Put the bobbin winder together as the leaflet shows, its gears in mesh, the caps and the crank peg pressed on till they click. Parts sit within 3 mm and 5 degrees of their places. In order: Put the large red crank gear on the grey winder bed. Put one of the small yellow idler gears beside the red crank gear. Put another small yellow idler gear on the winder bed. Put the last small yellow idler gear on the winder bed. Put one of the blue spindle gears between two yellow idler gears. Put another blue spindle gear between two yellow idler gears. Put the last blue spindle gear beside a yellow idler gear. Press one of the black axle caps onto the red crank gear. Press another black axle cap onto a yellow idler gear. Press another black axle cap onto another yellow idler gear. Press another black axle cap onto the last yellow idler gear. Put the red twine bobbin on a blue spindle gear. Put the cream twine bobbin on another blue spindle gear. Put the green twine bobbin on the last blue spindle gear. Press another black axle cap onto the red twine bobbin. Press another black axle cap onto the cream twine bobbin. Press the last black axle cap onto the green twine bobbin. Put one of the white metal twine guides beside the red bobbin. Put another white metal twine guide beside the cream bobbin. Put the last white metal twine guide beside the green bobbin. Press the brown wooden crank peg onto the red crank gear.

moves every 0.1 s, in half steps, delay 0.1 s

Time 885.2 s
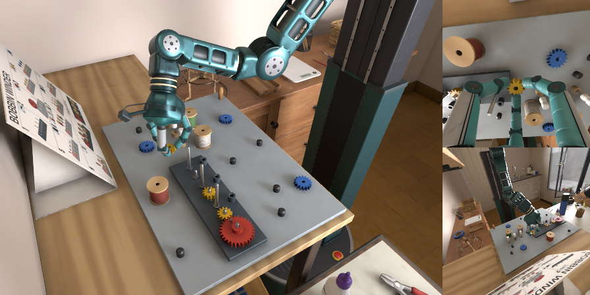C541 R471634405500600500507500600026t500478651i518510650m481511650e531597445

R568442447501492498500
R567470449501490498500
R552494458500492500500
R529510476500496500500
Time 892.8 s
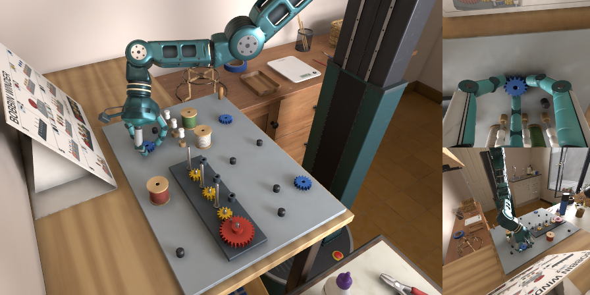C541 R449652424500600500506500600041t500470652i525514651m475514652e515587452

R501496498
R509474491t500508498i491495497
R518452480m509495496
R537442462500502500500
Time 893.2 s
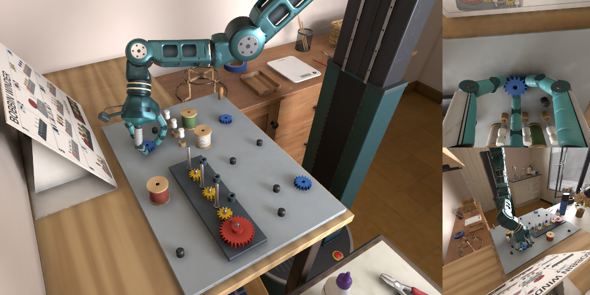C541 R450648423500600500506500600039t500471652i524514651m476514652e517588452

R552440444
R560442435
R561444433
R561446433
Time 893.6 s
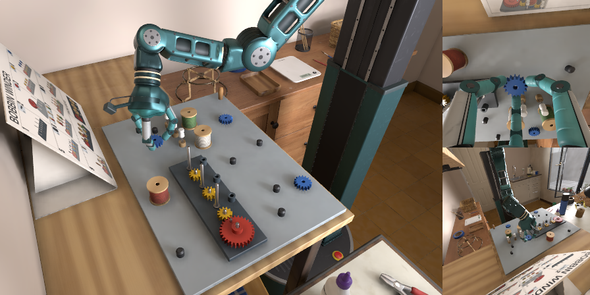C541 R461636412499600500507500600039t500471652i524514651m477514652e525594446

R561448433
R565458431
R566470427
R567484425
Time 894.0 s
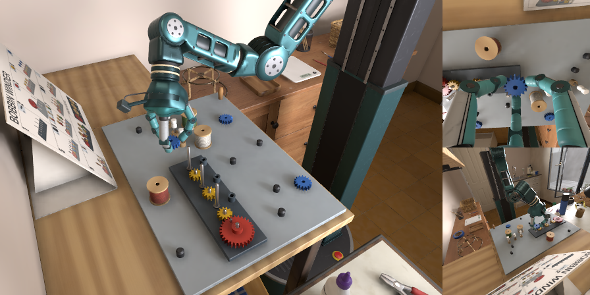C541 R474626397500600500507500600039t500471652i524514651m477514652e531596440

R570494424500498500500
R571498422500496500500
R570500424
R564504432499498497500
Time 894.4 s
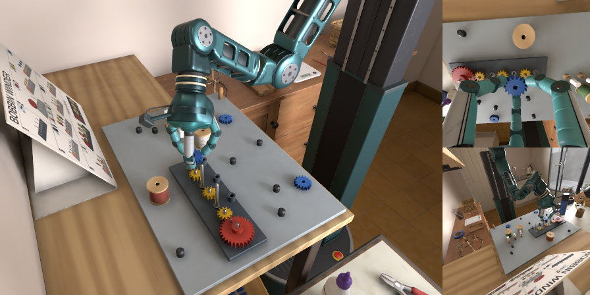C541 R489624381500600500505500600039t500471652i524514651m477514652e538597433

R553508443
R534512465
R516514483
R503510497
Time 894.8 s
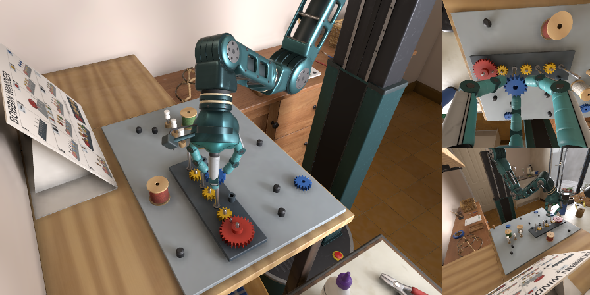C541 R499626371501600500505500600039t500471652i524514651m477514652e542598430

hold
hold
hold
hold
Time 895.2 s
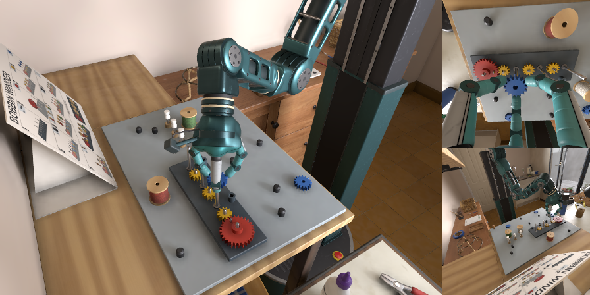C541 R499627371501600500505500600039t500471652i524514651m477514652e542598430

R500504500496500500500
R499510502493500501500
R498514504
R499518502
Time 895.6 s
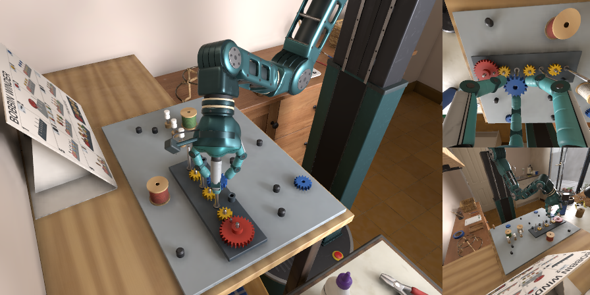C541 R499629371500600497505503600039t500471652i524514651m477514652e543599432

R499534502
R500552500
R500564500
R500560500
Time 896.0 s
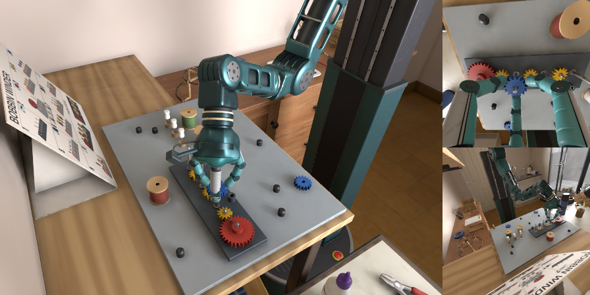C541 R499639371500600497505503600039t500472652i524514651m476514651e545601434

R500542500
R500522500
R500508500
hold
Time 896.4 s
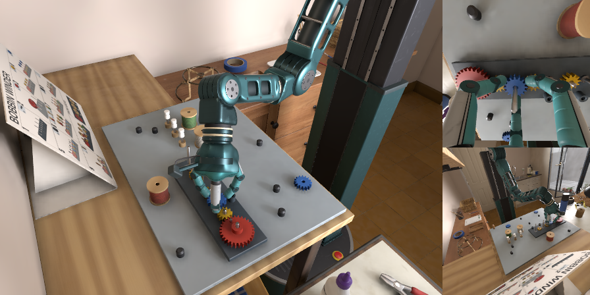C541 R499645371500600497505503600039t500472652i524514651m476514651e546602435

hold
hold
Rt500504499i496497499m505497499
Rt500499500i499500500m501500500
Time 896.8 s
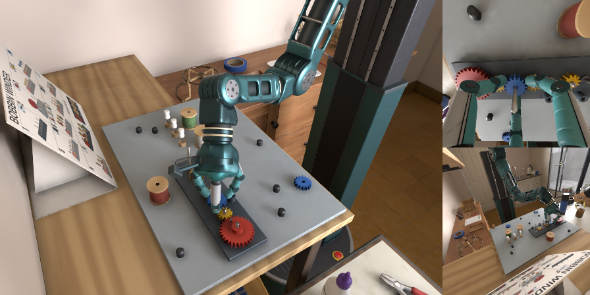C541 R499645371500600497505503600039t500471652i524514651m476514652e546602435

Ri501500500m499500500
Rt500499500i502501500m499501500
Rt500498500i502501500m498501500
Rt500498500i503501500
